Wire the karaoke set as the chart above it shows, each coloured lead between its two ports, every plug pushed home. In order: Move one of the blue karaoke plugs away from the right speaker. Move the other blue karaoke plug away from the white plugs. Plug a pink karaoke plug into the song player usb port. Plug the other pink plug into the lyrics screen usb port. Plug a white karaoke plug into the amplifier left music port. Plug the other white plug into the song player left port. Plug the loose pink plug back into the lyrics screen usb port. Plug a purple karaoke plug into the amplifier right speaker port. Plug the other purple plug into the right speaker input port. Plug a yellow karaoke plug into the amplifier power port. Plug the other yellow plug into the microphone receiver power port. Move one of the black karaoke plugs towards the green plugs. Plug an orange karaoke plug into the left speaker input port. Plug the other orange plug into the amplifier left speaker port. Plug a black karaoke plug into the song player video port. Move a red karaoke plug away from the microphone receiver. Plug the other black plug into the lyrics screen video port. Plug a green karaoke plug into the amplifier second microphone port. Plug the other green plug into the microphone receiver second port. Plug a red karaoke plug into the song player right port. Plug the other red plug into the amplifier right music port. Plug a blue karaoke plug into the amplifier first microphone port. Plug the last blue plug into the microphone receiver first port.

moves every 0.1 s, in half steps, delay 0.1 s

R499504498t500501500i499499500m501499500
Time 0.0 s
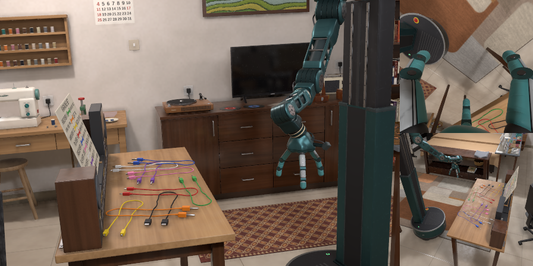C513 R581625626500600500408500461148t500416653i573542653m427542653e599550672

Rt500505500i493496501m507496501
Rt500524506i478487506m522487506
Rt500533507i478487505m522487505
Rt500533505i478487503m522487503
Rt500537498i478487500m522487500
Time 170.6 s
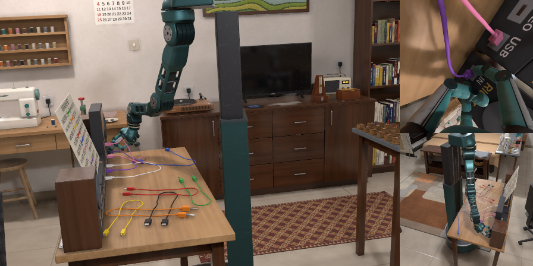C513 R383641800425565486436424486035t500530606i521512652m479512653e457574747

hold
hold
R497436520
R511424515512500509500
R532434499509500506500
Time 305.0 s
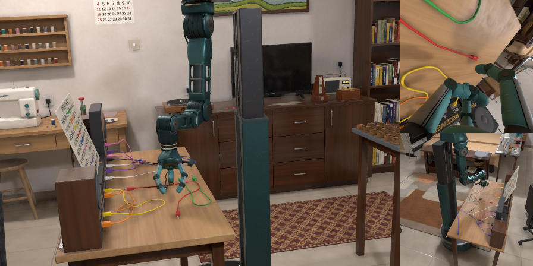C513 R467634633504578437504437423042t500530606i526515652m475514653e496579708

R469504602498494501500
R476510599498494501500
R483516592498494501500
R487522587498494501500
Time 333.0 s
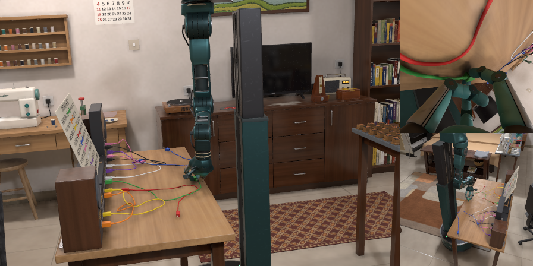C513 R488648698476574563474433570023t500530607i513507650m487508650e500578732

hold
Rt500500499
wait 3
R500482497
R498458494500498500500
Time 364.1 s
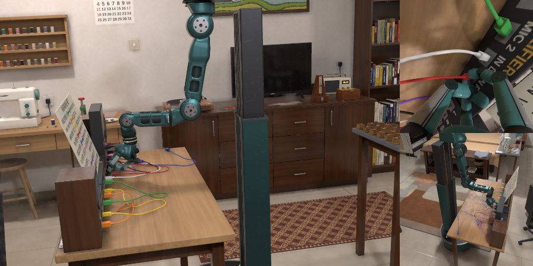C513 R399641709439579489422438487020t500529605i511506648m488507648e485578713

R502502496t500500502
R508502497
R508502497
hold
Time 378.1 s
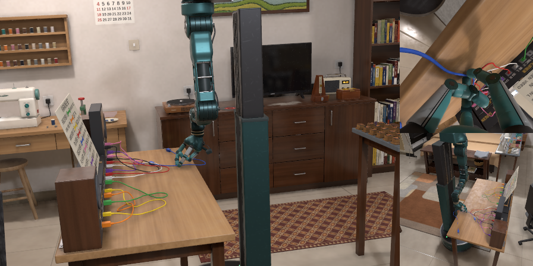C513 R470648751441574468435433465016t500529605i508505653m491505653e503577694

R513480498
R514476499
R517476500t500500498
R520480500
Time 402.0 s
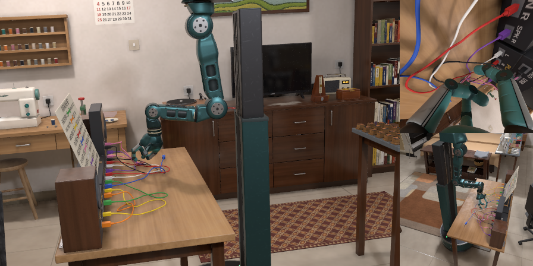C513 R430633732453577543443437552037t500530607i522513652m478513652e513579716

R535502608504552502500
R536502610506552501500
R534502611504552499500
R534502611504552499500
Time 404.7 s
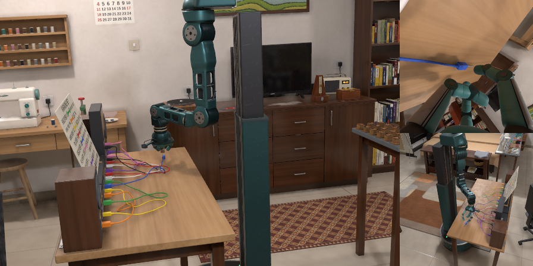C513 R448640785498574567497433574037t500530607i522513652m478513652e502587713

hold
hold
hold
R498506494
R500508493
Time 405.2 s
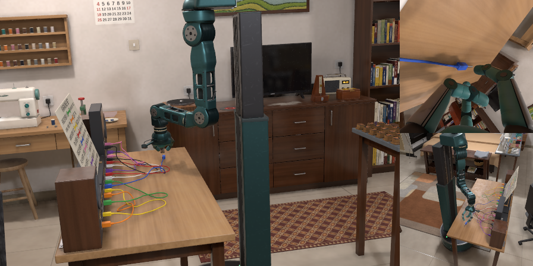C513 R448640785497574567498433574037t500530607i522513652m478513652e502587713

hold
R498504494
hold
hold
R498514497
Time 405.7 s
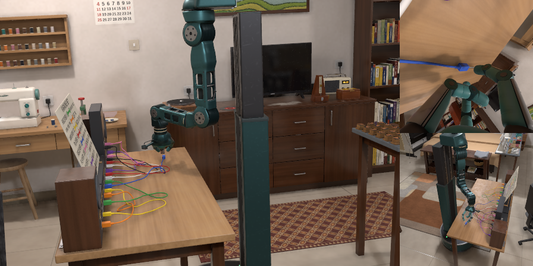C513 R448641784498574567498433574037t500530607i522513652m478513652e502587713

R498526497499498498500
R499522496
hold
hold
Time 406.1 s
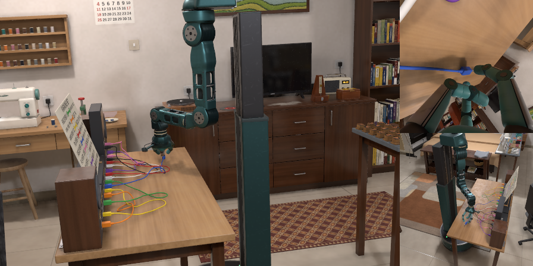C513 R448644784497575567496433574037t500530607i522513652m478513652e502587713

hold
hold
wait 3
R499508496
R499516496501500502500
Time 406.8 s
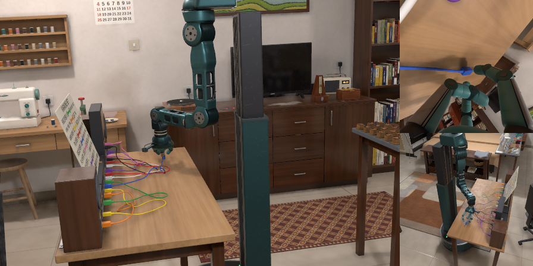C513 R448644784497575567496433575037t500530607i522513652m478513652e502587713

R498522494
R498520494
R498512494
hold
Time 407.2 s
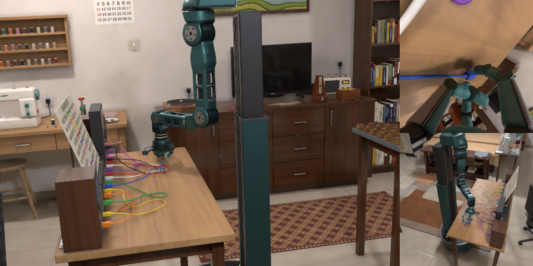C513 R448648784497574567497433574037t500530607i522513652m478513652e502587713

hold
R499502496i491495500m509495500
Ri484491494m517490493
R499502496502500499500i481489490m519489490
Ri482489489m518489489
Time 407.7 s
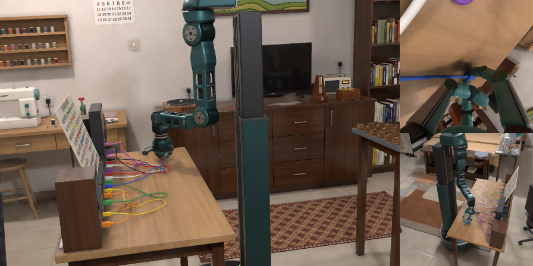C513 R448648784497574567497433574024t500530607i514508651m487508650e502587713

Ri482490488m518490488
Rm518490488
hold
hold
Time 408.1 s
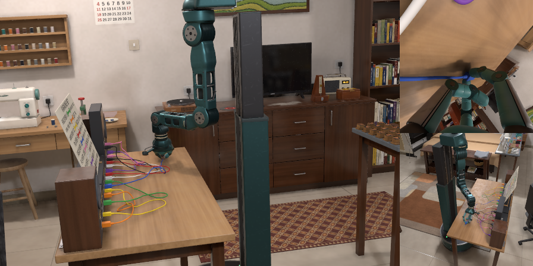C513 R448648784497574567497433574023t500530607i513508650m488507649e502587713

Rt500499499
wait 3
R498500477
R499500458
R501500447
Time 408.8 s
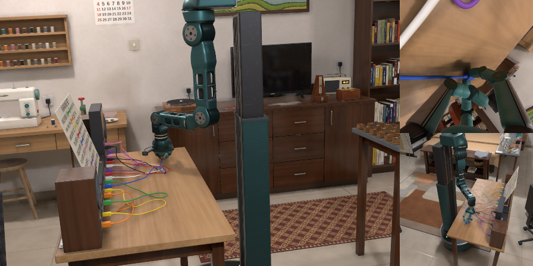C513 R448648782497574567497433574022t500529606i513508650m488507649e503587712

R501498444
R499490448
R501480454
R510466473497496500500
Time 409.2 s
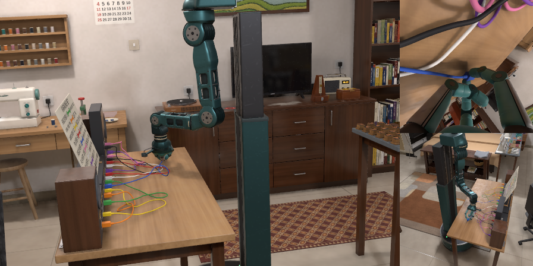C513 R449646772497574568497432574022t500529606i513508650m488507649e508586710

R520460493496490501500
R530470510494484499500
R539488519493480498500
R544498522493480498500
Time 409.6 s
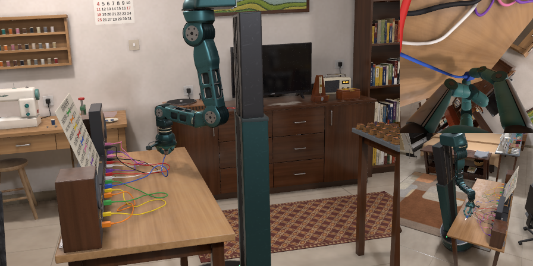C513 R454639772491576564490435576022t500529606i513508650m488507649e512586707

R544500522493480498500
R540498520496478498500
R539500516496476498500
R538500512496476498500
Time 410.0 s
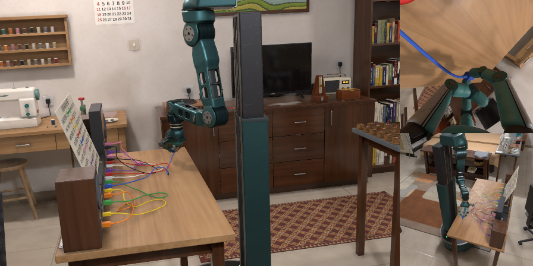C513 R463638777482579558477439576022t500529606i513508650m488507649e512585701

R538498507498474497500
R533498501499472496500
R531500495498470497500
R529500489499470498500
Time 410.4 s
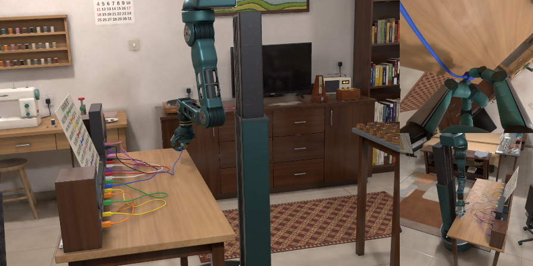C513 R470637779472581551462442572022t500529606i513508650m488507649e509584696

R531500485500468497500
R529498481500466497500
R526498481502466499500
R525500479500468500500
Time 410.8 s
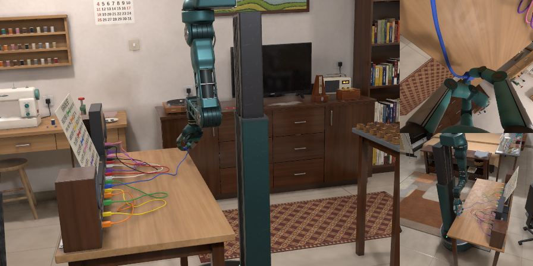C513 R476636776461582543445442561022t500529606i513508650m488507649e505584692

R527500480500468500500
R527498480502466499500
R527498480502466499500
R524500482499468498500
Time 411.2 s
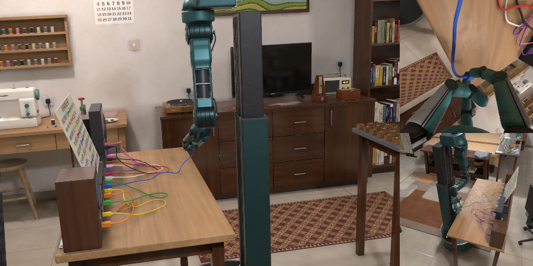C513 R482635772452581533433442546022t500529606i513508650m488507649e501583689

R523500483499472498500
R513502488502482499500
hold
hold
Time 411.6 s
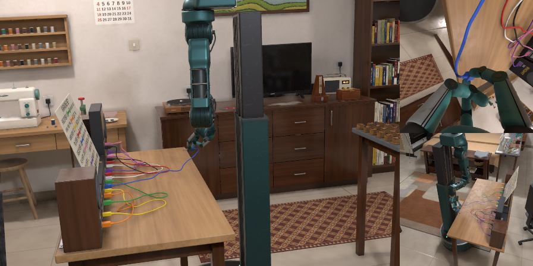C513 R485635770448582525426442534022t500529606i513508650m488507649e497583690

hold
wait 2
R503504498
R503506498
hold
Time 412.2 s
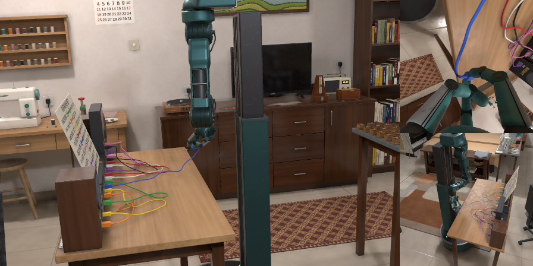C513 R485635770448582525426442534022t500529606i513508650m488507649e497583690

hold
hold
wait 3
R478500491498492501500
R453498483500480503500
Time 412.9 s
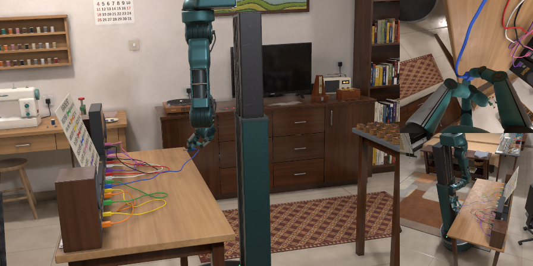C513 R485635770448582525426442534022t500529606i513508650m488507649e497583690

R427494474502470503500
R410494469502466503500
R401492463501468504500
R402494461501474504500
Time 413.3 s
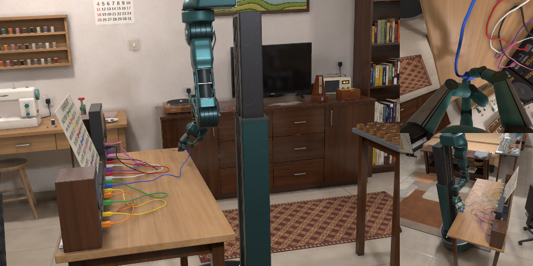C513 R471634766443581515421441519022t500529606i513508650m488507649e505583690

R402496458501482504500
R402496455500488503500
R405496448498492504500
R407498441500494503500
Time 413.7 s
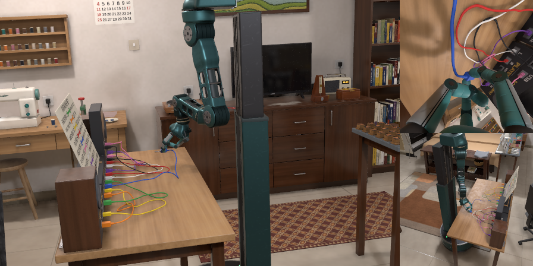C513 R452632758440580507421440508022t500529606i513508650m488507649e513584697

R415500431498496501500
R425500421498496501500
R436500413
R444502407499498498500
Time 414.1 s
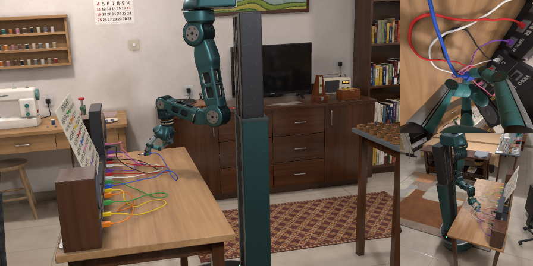C513 R435631745439579505421439505022t500529606i513508650m488507649e514585707

R454504400
R462504394499496498500
R473504389499494498500
R483506386497492500500
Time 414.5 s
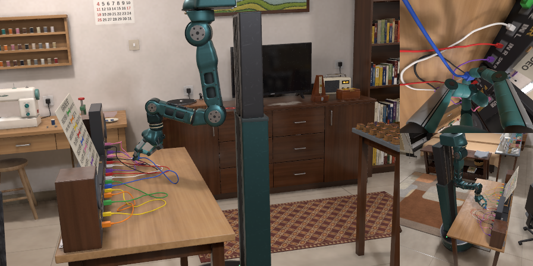C513 R425631726440580504420440504022t500529606i513508650m488507649e511586714

R490506381497490500500
R494506380497488500500
R498506380500488500500
R504506380500488500500
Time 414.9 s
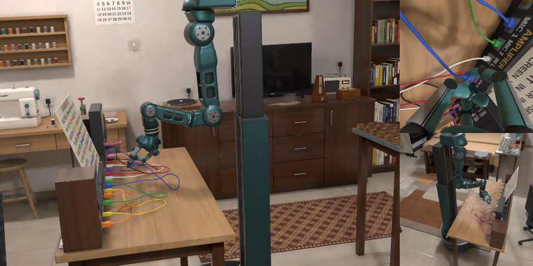C513 R423631702439580500420439499022t500529606i513508650m488507649e506587717

R508506380498488501500
R514506381497490502500
R517506381498490501500
R515506382498490501500
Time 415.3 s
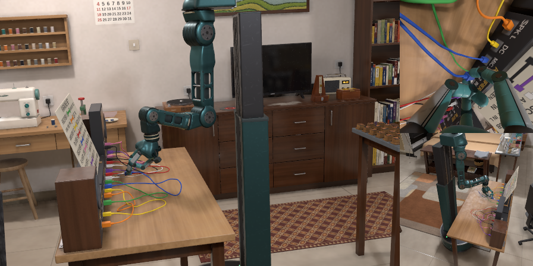C513 R426631677438578495422438493022t500529606i513508650m488507649e498587714

R514508381498490501500
R514510381498490501500
R514512381498492504500
R514516381496492505500
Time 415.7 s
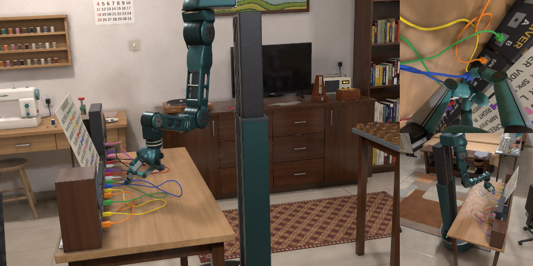C513 R429632653437577491424437487022t500529606i513508650m488507649e491586703

R512520382498494507500
R509522384498496507500
R499530397498496507500
R483540416498498504500
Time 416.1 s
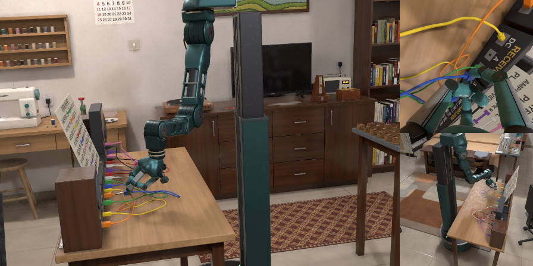C513 R432634632434574488427433485022t500529606i513508650m488507649e486581687

R473544446498498501500
R468540474
R477528489
hold
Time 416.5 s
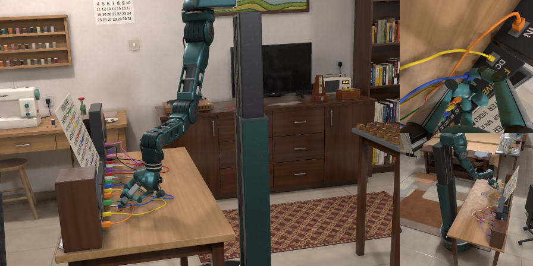C513 R428641617432572486430430485022t500529606i513508650m488507649e482575675

hold
R498510494500500500500
R495510494
R487508492
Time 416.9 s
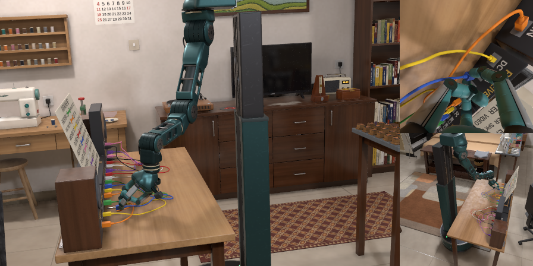C513 R427642617432572486430430485022t500529606i513508650m488507649e481575675

R480508493
R476508491
R476508488
R472508486
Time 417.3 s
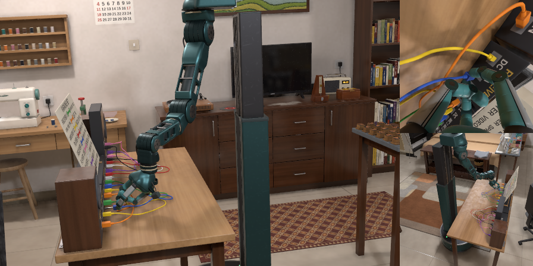C513 R424642617432572486430430485022t500529606i513508650m488507649e479574674

R466510488
R467512489502500499500
R468510486
hold
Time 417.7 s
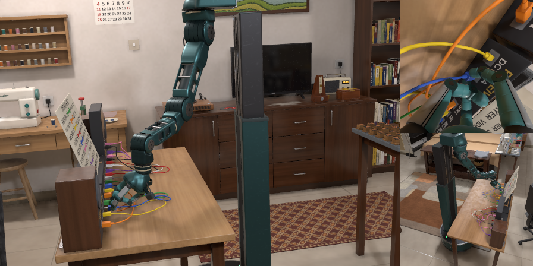C513 R419641617432572486430431485022t500529606i513508649m488507649e476571671

R480510490
hold
hold
R477512489
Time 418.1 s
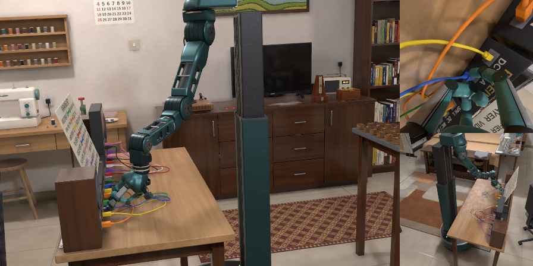C513 R419642616432572486429431484022t500529606i513508649m488507649e475571671

R472512489
R467512489500502500500t500500499
R463512487
R463514487t500501500
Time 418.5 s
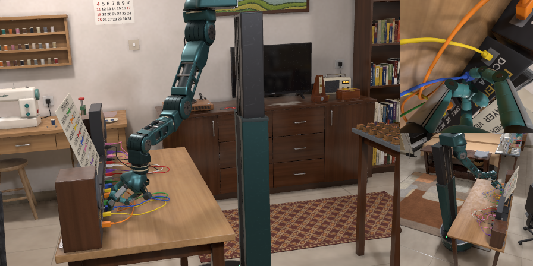C513 R417642616432572486429431485022t500529605i514508649m488507648e474570670

R467514489t500501501
hold
R476512491t500500501
R482510493
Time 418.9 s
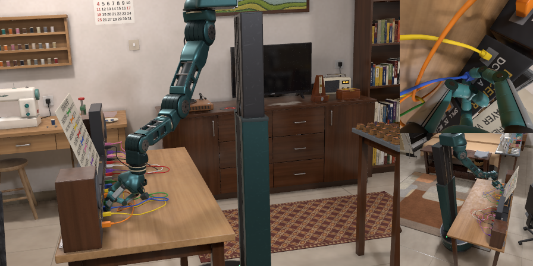C513 R416642616432572486429431484022t500530606i514508649m489507648e473568669

R492510493
R501512494
R508514497
hold
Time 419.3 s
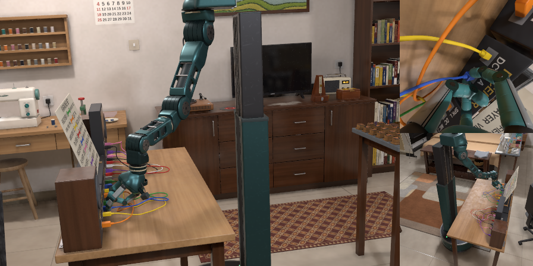C513 R416641616432572486430431485023t500530607i514508649m488507649e474570670

R505516496
R505516496
hold
Ri499500498m500500498
Ri509505498m491505498
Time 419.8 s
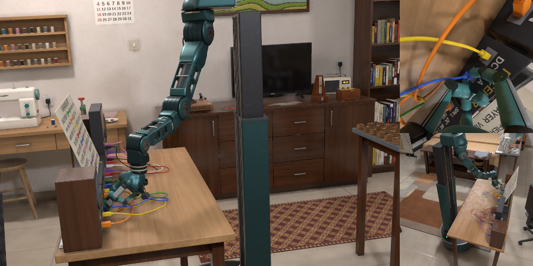C513 R416641616432572486430430486023t500530607i514508649m488507649e474570670

hold
Rt500500499i509505498m491505498
Rt500500498i505503502m493504502
Ri500500504m498501504
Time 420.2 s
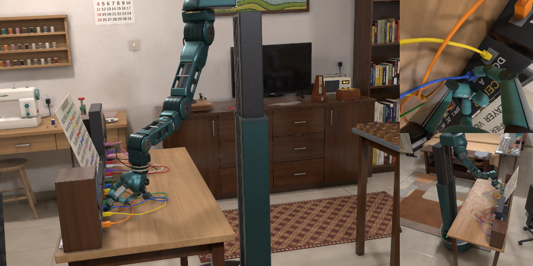C513 R417641616432572486430431485036t500530606i522513647m479512647e475570671

Ri496498504m502499504
Rt500500501i497498503m503498503
hold
Rm501499501
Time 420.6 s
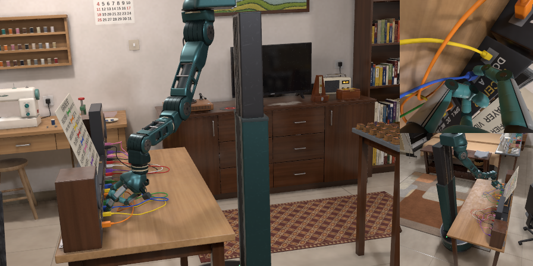C513 R417641616432572486430431485035t500530605i521512652m479512651e475571670

Rt500500501
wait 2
R505488494500500500500
R520464497
R548452504500500503500
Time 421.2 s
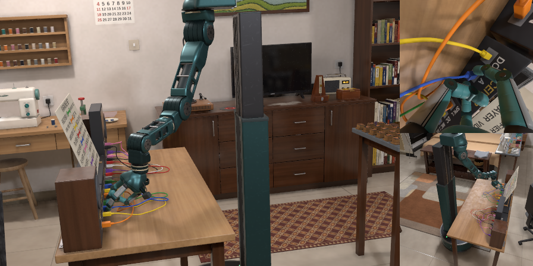C513 R418640616432572486430431485035t500530607i521512652m480512652e476571671

R573452508499500506500
R595458512500500507500
R605464515499502508500
R605468515499502508500
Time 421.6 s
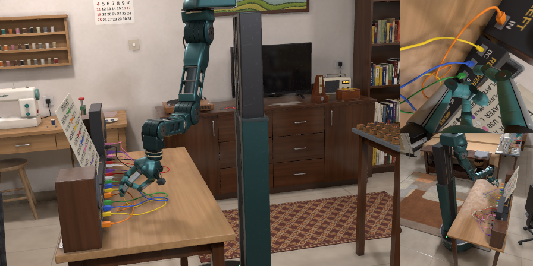C513 R432629619430570485432429485035t500530607i521512652m480512652e485578680

R593470511499500508500
R568472508500500507500
R540476503500502507500
R518486497
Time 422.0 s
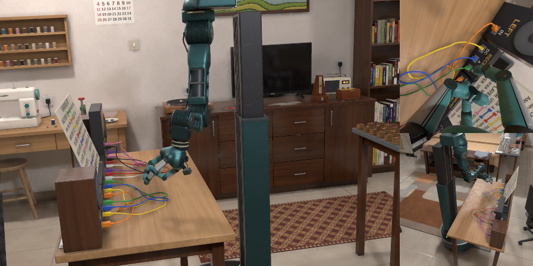C513 R452621623426566484436425486035t500530607i521512652m480512652e494582687

hold
hold
hold
hold
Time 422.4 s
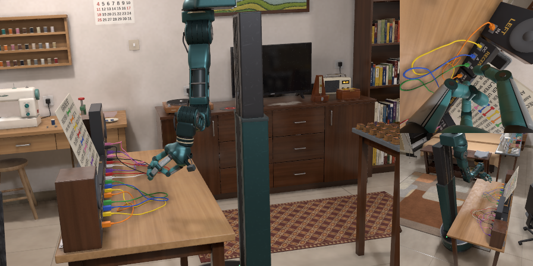C513 R454618623425564485437423487035t500530607i521512652m480512652e495582687

hold
hold
R500508493
hold
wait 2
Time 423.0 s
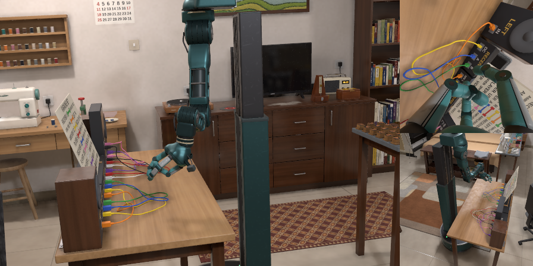C513 R454618623425564485437423487035t500530607i521512652m480512652e495582687

Rt500489522i514508501m486508501
Rt500479532i519511503m481511503
Rt500478529i519511503m480511503
Rt500478518i519511501m481511501
Rt500470518i517510498m483510498
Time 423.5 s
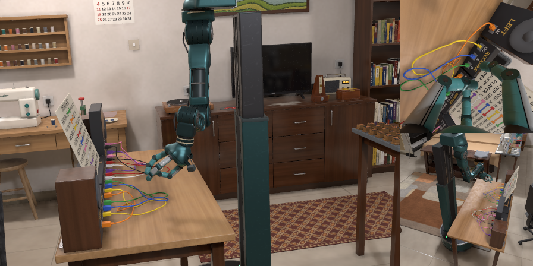C513 R454618623425564485437423487048t500512636i537521655m463521655e495582687

Rt500468516i515509497m485509497
Rt500461515
Rt500459508
Rt500460503
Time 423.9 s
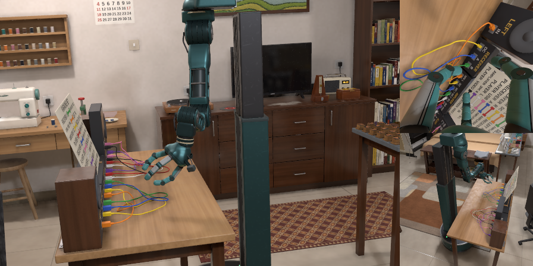C513 R454618623425564485437423487078t500481654i553531653m447531653e495582687

Rt500467496
Rt500468492
Rt500475492
hold
